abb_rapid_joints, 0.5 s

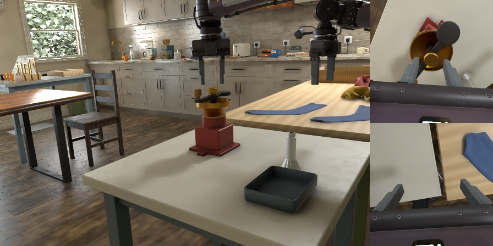R joints -5 -7 -1 107 -31 -104 31, 416 -153 997, 0 0 -100, 0 -100 0, 110. L joints 46 -2 -3 44 -47 -89 -3, 635 133 1018, 0 0 -100, -80 -60 0, 46. Torso joints 946. Base. Camera 21 873 1127, 69 -68 -24, -71 -70 -6
T_ROB_R: MoveAbsJ [-4.5,-7.1,-1.0,106.7,-30.8,-104.0,30.5], vmax, fine, tool0;
T_ROB_R: g_MoveTo 110.0;
T_ROB_L: MoveAbsJ [45.9,-2.5,-3.2,43.7,-46.9,-89.2,-2.5], vmax, fine, tool0;
T_ROB_L: g_MoveTo 46.0;
Set_torso [945.8];
Set_base [0.0,0.0,0.0];

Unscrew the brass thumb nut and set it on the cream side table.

T_ROB_L: MoveAbsJ [55.2,1.7,-17.7,28.0,-61.6,-72.5,-46.1], vmax, fine, tool0;
Set_base [-0.1,-0.2,0.0];
